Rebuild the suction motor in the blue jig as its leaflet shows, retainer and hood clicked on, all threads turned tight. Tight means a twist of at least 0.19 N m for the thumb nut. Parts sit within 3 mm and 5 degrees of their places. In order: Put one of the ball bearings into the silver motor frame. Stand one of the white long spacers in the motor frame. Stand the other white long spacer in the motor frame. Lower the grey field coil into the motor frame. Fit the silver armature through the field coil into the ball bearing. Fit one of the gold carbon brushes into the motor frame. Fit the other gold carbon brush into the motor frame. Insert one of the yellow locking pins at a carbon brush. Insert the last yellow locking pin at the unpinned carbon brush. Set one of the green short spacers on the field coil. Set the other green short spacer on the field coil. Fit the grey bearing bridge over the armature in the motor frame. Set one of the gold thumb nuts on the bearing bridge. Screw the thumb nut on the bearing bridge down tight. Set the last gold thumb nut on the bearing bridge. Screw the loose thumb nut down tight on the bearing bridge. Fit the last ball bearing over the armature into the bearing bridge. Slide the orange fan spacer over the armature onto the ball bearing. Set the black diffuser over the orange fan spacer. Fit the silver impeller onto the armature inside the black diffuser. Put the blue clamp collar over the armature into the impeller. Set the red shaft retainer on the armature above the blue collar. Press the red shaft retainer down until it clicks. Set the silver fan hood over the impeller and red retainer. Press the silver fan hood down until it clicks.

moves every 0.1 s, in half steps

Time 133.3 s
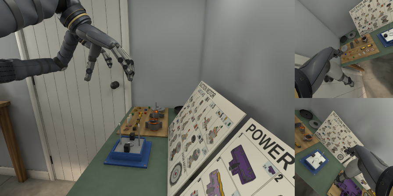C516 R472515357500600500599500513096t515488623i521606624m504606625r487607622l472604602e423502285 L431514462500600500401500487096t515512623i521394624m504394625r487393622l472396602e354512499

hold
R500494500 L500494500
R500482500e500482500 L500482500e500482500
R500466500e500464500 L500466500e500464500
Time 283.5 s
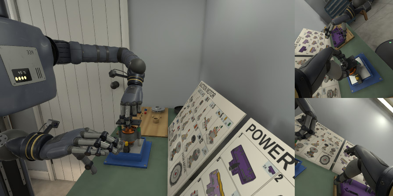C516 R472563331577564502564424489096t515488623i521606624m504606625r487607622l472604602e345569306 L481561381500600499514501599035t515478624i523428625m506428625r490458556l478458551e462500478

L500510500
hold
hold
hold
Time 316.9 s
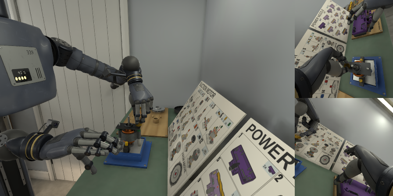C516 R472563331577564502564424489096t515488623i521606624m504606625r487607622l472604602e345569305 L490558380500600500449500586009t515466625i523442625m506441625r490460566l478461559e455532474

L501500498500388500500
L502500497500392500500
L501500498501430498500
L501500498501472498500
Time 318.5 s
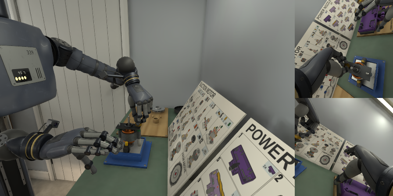C516 R472562331577564502564424489096t515488623i521606624m504606625r487607622l472604602e345569305 L490559379500600501449499586007t516465624i523441625m506445623r490460566l478461559e456533473

L500510503499604502500m501494504
L500508503499606502500t499500501m501493504
L502510501500610503500m501492504
L502510501500616503500m501491504
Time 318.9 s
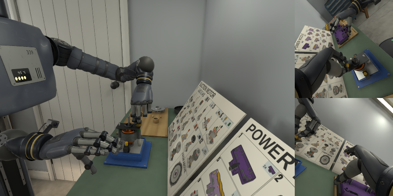C516 R471562331577564502564424489096t515488623i521606624m504606625r487607622l472604602e345569306 L490559380501600501524499597007t515465625i524441625m506445624r490460566l478461559e460528470

L502510501500620503500i501500500
L501510498500624503500m501490505e552480411
L501508498500610503500m501490505e545476413
L500500500500566503500m500489505e527482447
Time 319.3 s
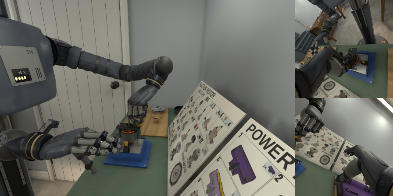C516 R472562331577564502564424489096t515488623i521606624m504606625r487607622l472604602e345569306 L490559380500600500586499551008t515465625i524441625m506444624r490460566l478461559e470524454

L498494499500508503500m500488505
L497496500502444501500i499500500
L498500503501400498500m500494502
L499500504501380498500m500505498
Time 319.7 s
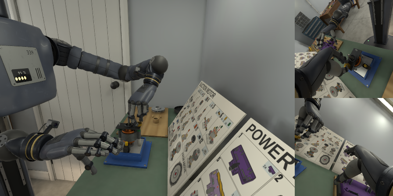C516 R472563331577564502564424489096t515488623i521606624m504606625r487607622l472604602e345569305 L490559380500600502555498583013t515465625i524441625m506433629r490460566l478461559e467525460

L499498502498380499500m500508497
L498498499498386499500m500507497
L497500498498394499500
L498500499498398499500m500505498
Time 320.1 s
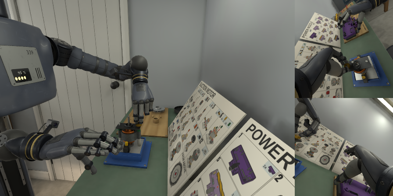C516 R472563331577564502564424489096t515488623i521606624m504606625r487607622l472604602e345569305 L490559380499600502477498597010t515465625i524441625m506440625r490460566l478461559e458526474

L500500500498398499500
L500498500498396499500m500501500
L500500497501392498500m500499500
L501502496501388498500
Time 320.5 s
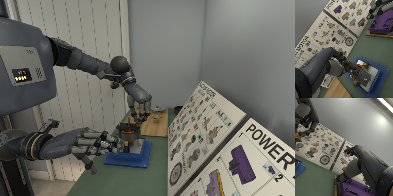C516 R472562331577564502564424489096t515488623i521606624m504606625r487607622l472604602e345569305 L490558380499600501416499554009t515465625i524441625m507441625r490460566l478461559e458530472

L501510496501382498500
L500514497501408498500e525532420
L499512502502494501500e499506494
L498512503503574502500e475486564
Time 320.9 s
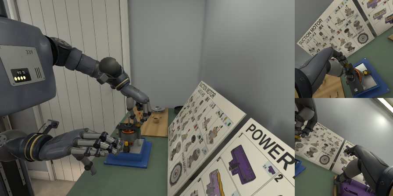C516 R472563330577564502564424489096t515488623i521606624m504606625r487607622l472604602e345568306 L490559379500600500403500523008t515465625i524441625m506442624r490460566l478461559e462535461

L498512506500610503500t501500500m500499502
L499510504500618503500
L500510503500612503500t499501500m500498503
L502510501500606503500t498502500m500497503
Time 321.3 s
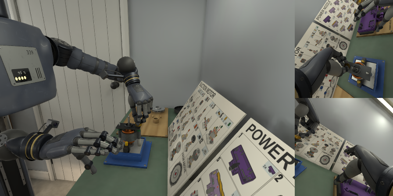C516 R471562331577564502564424489096t515488623i521606624m504606625r487607622l472604602e345569305 L490559379500600501450499587006t517464624i524441625m506445624r490460566l478461559e457528475

L500510503499604502500m500495503
L500510503499604502500t498502500
L503510502500606503500t498502500m501493504e533488462
L504510501499614504500t498502500m501492504
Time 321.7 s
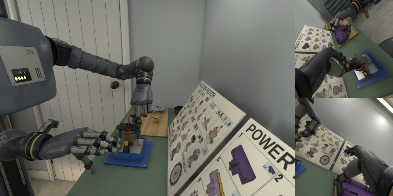C516 R471562331577564502564424489096t515488623i521606624m504606625r487607622l472604602e345569306 L490559380501600502523498597008t515466624i524440626m506445624r490460566l478461559e461524472

L503510500499622504500i500501500m501491504
L501510498500626503500t500499500m501490504
L501506498500610503500m501489505
L500498500500566503500m501488505
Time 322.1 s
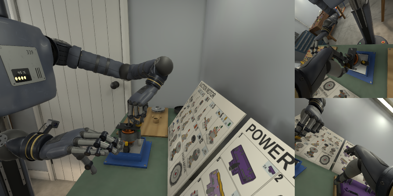C516 R472563331577564502564424489096t515488623i521606624m504606625r487607622l472604602e345568306 L490559380500600501586499551008t514466624i524441626m506444624r490460566l478461559e471522454

L498494499499510502500t501499500m501488505
L497496500499446502500m501489504
L497500500500400500500
L499498502500380500500m499504499
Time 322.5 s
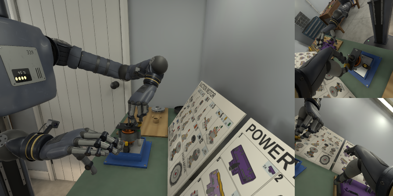C516 R472563331577564502564424489096t515488623i521606624m504606625r487607622l472604602e345569305 L490559380500600502555498584013t515465624i524441626m507433628r490460566l478461559e468524460

L499498502498378499500m499508497
L498498499498384499500
L497498498498392499500m500504498e461518543
L498498499498396499500m500505498
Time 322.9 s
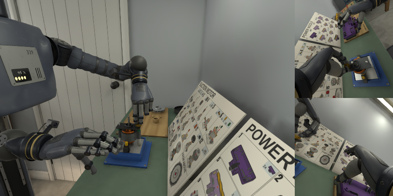C516 R472562331577564502564424489096t515488623i521606624m504606625r487607622l472604602e345568305 L490559379500600502476498597010t515465624i524441626m506438626r490460566l478461559e458526474

L502500501498396499500m500505498e483528502
L502500501498394499500m500503499
L500500497500388500500m499500500
L501504496501384498500m500499500
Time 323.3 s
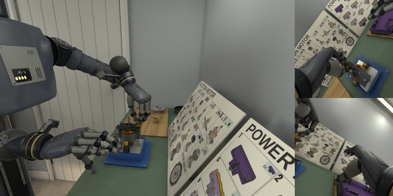C516 R472562331577564502564424489096t515488623i521606624m504606625r487607622l472604602e345568306 L490558380499600500414499551008t515465624i524441626m506442625r490460566l478461559e457532471

L504512495501380498500
L501514498501422498500
L500512503502514501500
L499512504503588502500i501496501m500499501
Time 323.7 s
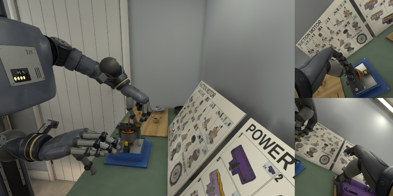C516 R472563330577564502564424489096t515488623i521606624m504606625r487607622l472604602e345568306 L490559379501600500404501528006t515465624i523445624m506442624r490460566l478461559e460538461

L498512506503616502500i501495501
L499512504503618502500i501495501
L502512501502612504500i501496501
L502512501500606503500i501496502
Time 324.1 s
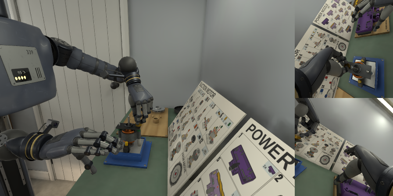C516 R471563331577564502564424489096t515488623i521606624m504606625r487607622l472604602e345568306 L490559379500600501456499590007t515465624i523443624m506443624r490460566l478461559e456529475

L502512501500602503500e512490491
L500512503500602503500m500497502e524498470
L502512501500608503500i502494502e534500450
L502512501500618503500
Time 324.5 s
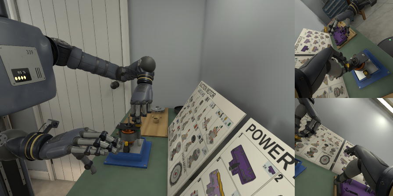C516 R471562331577564502564424489096t515488623i521606624m504606625r487607622l472604602e345568306 L490559380501600500529499596007t515465624i523443625m506442625r490460566l478461559e461527470

L500514500500624503500i502494502e553486417
L500512500500626503500m500497501e554478405
L500508500502598501500i502493502e541478423
L500500500502550501500i502492502
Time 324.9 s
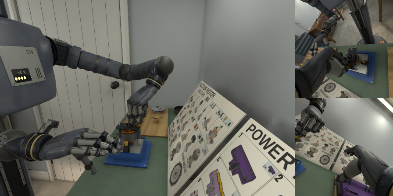C516 R472563331577564502564424489096t515488623i521606624m504606625r487607622l472604602e345569306 L490559379501600500587499549008t515465624i524442625m506441625r490460566l478461559e471523453

L500496503502488501500
L498498503500430500500i500498500
L498498503500392500500i499504499e455526579
L499498502500380500500i499505499m500501500
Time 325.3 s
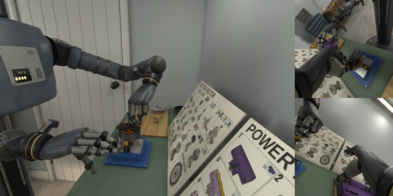C516 R472562331577564502564424489096t515488623i521606624m504606625r487607622l472604602e346569305 L490559380500600502549499587011t515465624i525439626m506439626r490460566l478461559e466525462

L500500500498380499500
L500500497498386499500m500502499
L498500496498392499500e462530531
L498500499500394500500e471546505
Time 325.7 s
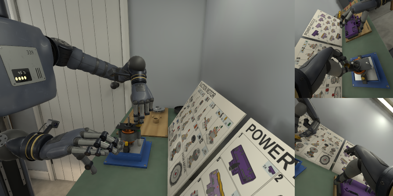C516 R472563331577564502564424489096t515488623i521606624m504606625r487607622l472604602e345569305 L490559380500600501470499595009t515465624i524441626m506441625r490460566l478461559e457529474

L500500500500394500500
L501498498501390498500
L500500497501388498500
L502498497500420497500
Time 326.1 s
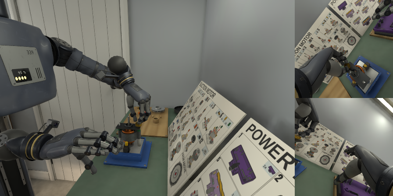C516 R472562331577564502564424489096t515488623i521606624m504606625r487607622l472604602e345569305 L490558379500600500412500547009t515465624i524441626m506441625r490460566l478461559e457537468

L501500498500466500500
L502502501502492501500
L500502503
hold
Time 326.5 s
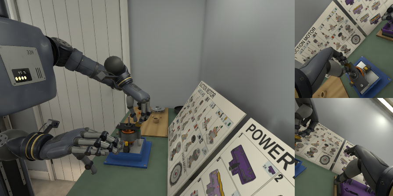C516 R472562331577564502564424489096t515488623i521606624m504606625r487607622l472604602e345569306 L490558380500600500408500540009t515465624i524441626m506441625r490460566l478461559e458538465

L498500499500498500500
L500506500500460500500
L500514500500420500500
L498514499500466500500
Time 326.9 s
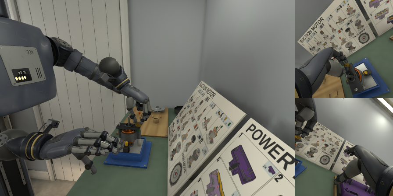C516 R472562331577564502564424489096t515488623i521606624m504606625r487607622l472604602e345569306 L490559379500600499400500508008t515465624i524441626m506442624r490460566l478461559e459542458

L497512500502552501500
L498510503503606502500t500501500
L499510507502618501500m501497503
L501510506499614502500e487446568
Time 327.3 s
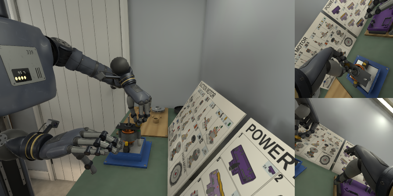C516 R471562331577564502564424489096t515488623i521606624m504606625r487607622l472604602e345568306 L490559380500600501431499572006t516463624i524440626m506444623r490460566l478461559e456536470

L500510503499608502500t498503501i499501499m501496503e498450544
L500510503500604503500t498503501m500494503
L500510503499602504500m500493504
L502510501498604503500t498503501i500501500m500493504
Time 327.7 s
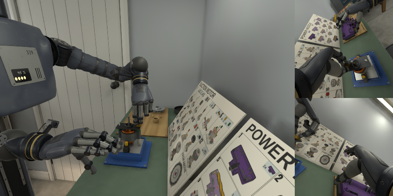C516 R471562331577564502564424489096t515488623i521606624m504606625r487607622l472604602e345569305 L490559380500600501498499600007t515465624i523441625m506445623r490460566l478461559e458528474

L502510501499610502500m501492504
L502510501500618503500t499502501i500502500m501491505
L503510500500624503500m501490505e554480413
L501508498500620503500m501489505e549476409
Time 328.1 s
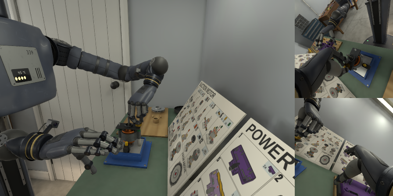C516 R472562331577564502564424489096t515488623i521606624m504606625r487607622l472604602e345569306 L490559380501600500574499567009t514467625i524441625m506445624r490460566l478461559e467525460

L500502500500580503500e532480436
L500496500500528503500t500499500m501488506
L499496502500462500500t501498499m501488505
L497498500501410498500i500499500e464524568
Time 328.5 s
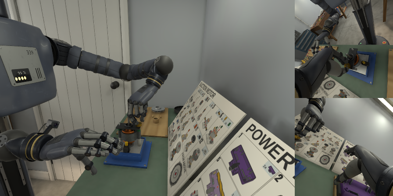C516 R472563331577564502564424489096t515488623i521606624m504606625r487607622l472604602e345569305 L490558380500600501576499565011t514466625i524442625m507437628r490460566l478461559e470523455

L496502502500384500500i500499500
L499500502500378500500m499503498
L500498500498382499500m499508497
L497498498498390499500m499508497e458514551
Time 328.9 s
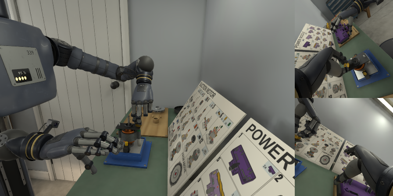C516 R472562331577564502564424489096t515488623i521606624m504606625r487607622l472604602e346569305 L490559380500600502500498600011t515465624i524441625m506437627r490460566l478461559e460527471

L497498498498394499500m500505498e465530526
L500500500498392499500m500505498
L500502500500390500500m500505498
L500500497500388500500m500501499
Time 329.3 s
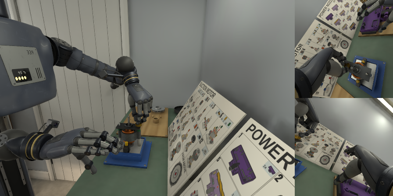C516 R472562331577564502564424489096t515488623i521606624m504606625r487607622l472604602e345569305 L490559380499600501429499571009t515465624i524441625m506442625r490460566l478461559e456532473

L501502496501384498500
L502510497501380498500m500499500
L501514498501408498500e515546413
L499512502503496500500m500499501e493518489
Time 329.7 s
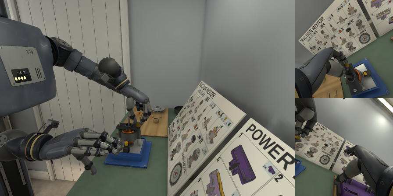C516 R472563331577564502564424489096t515488623i521606624m504606625r487607622l472604602e345569306 L490559379501600499400501510009t514465624i524441625m506442624r490460566l478461559e459541458

L498512503503578502500e476482565
L498510506503614502500m500498502
L498510506500618503500
L500510503500614503500m500496503
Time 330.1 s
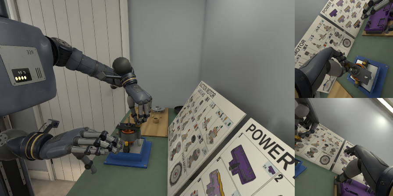C516 R471562331577564502564424489096t515488623i521606624m504606625r487607622l472604602e345569305 L490560380500600501436500577007t516465624i524440625m506444624r490460566l478461559e455535471

L502510501500610503500
L502510501500608503500m501494503
L500510503500608503500m501493504
L502510501500612503500
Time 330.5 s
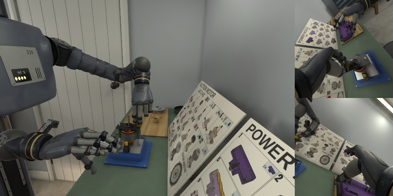C516 R471562331577564502564424489096t515488623i521606624m504606625r487607622l472604602e345569306 L490560380501600501509499600007t515465624i524441625m506444624r490460566l478461559e458529472

L500510500500620503500t499501500i500501500m501492504
L500510500499624504500
L500510500499626504500m501491505e552478408
L500504500500598503500i500501500m501490505e541474425
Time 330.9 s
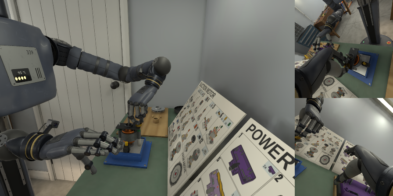C516 R472563331577564502564424489096t515488623i521606624m504606625r487607622l472604602e345569306 L490560380501600500582499558008t515466624i524441625m506445624r490460566l478461559e468526456

L500496500500550503500m501489505
L499494502500498503500t500499500m501488505
L497498500500456500500e482516532
L497500500500432500500i500499500
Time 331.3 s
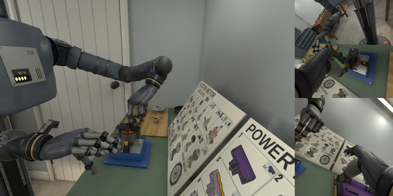C516 R472563331577564502564424489096t515488623i521606624m504606625r487607622l472604602e346569305 L490559380500600501576499566012t515465624i524442625m507433629r490460566l478461559e469525454

L499498502500422500500m499505498
L499498502500420500500m499508497
L500500500500422500500
L498500499500422500500m500504498
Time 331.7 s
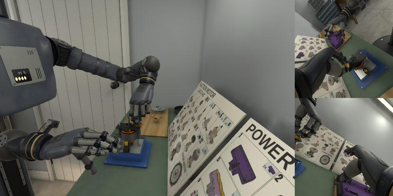C516 R472562331577564502564424489096t515488623i521606624m504606625r487607622l472604602e346569305 L490559380500600501527499596010t515465624i524441625m506438627r490460566l478461559e463528466

L500500500498422499500
L499500502498422499500m500504498
L499500502500422500500m500501499
L498498499500438500500
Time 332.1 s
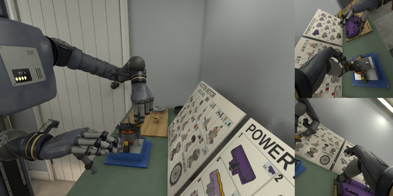C516 R472562331577564502564424489096t515488623i521606624m504606625r487607622l472604602e346569305 L490559380500600501472499596008t515465624i524441625m506442625r490460566l478461559e457529474

L500500497499468502500m500499500
hold
L500500500500500500500
hold
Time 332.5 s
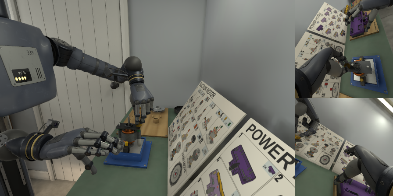C516 R472563331577564502564424489096t515488623i521606624m504606625r487607622l472604602e346569305 L490559380500600500464499593009t515465624i524441625m506441625r490460566l478461559e456529475

hold
L502500501500490500500t500509500i500492500m500491500
L503502500500480500500t500510500i500490500m500490500
L500502500500472500500
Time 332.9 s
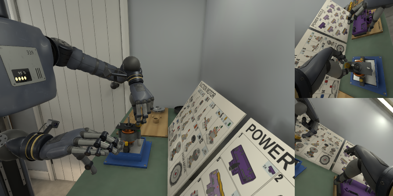C516 R472563331577564502564424489096t515488623i521606624m504606625r487607622l472604602e346569305 L490559380500600500455499590025t515473624i524433625m506433625r490460566l478461559e456530475

L500504500501470498500
L500510500500478497500i500499500
L498518499500486500500
L500516500
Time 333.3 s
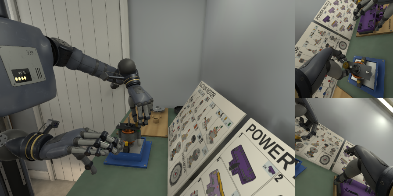C516 R472563331577564502564424489096t515488623i521606624m504606625r487607622l472604602e346569305 L490561380500600500443500582029t515475624i524431625m506431625r490460566l478461559e455532475

L500510500
hold
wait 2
Lt500495500i500505500m500504500
hold
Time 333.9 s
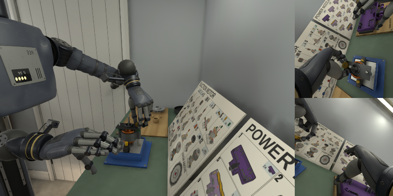C516 R472563331577564502564424489096t515488623i521606624m504606625r487607622l472604602e346569305 L490562380500600501443499582027t515474624i524432625m506432625r490460566l478461559e455532475

L500500500500502500500m500504500
L500500500500508500500t501496499m500501500
L500500500500530500500t501495498i499503498m500501499r500500499l501500499
L500500500500554500500t501492498i499505499m500503499r500499498l501499498
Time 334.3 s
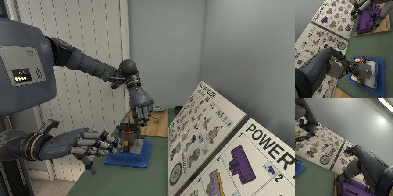C516 R472563331577564502564424489096t515488623i521606624m504606625r487607622l472604602e346569305 L490562380500600501451499587020t515470624i524435625m506435625r490460566l479461559e455532475

L502500501500568500500t500492498m500504499r500500497
L503500500500572500500t500492498i500505499r500500497l500500498
L501500498500572500500t499491498i500506499m500504499r500500497l500500498
L501500498500572500500t498490497i499506498m500505498l500500498
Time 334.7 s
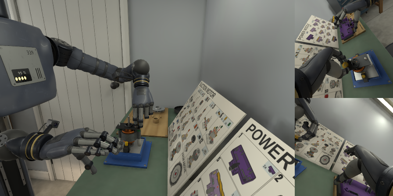C516 R472563331577564502564424489096t515488623i521606624m504606625r487607622l472604602e346569305 L490562380500600501499499600018t517469624i524436625m506436625r490460562l479461557e458529473

L500500500500572500500t498488497i499506498r500499498l500499498
L500500500500568500500t498487496i499507498m500506498r500499498l500499498
L500500500500542500500t498486496
L500500500500516500500t498485495i499508498m500507498r500499498l500500498
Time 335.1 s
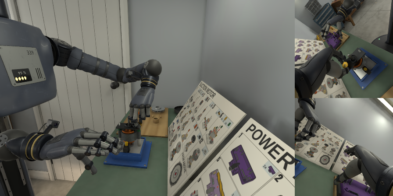C516 R472563331577564502564424489096t515488623i521606624m504606625r487607622l472604602e346569305 L490562380500600500542500591017t516469624i524437625m506437625r490459560l478459554e463528466

Lt498484495r500499498l500500498
Lr500499498l500499498
Lt499489497i499506499m500505498
Lt500496499i500502499m500502499r500500501l500500501
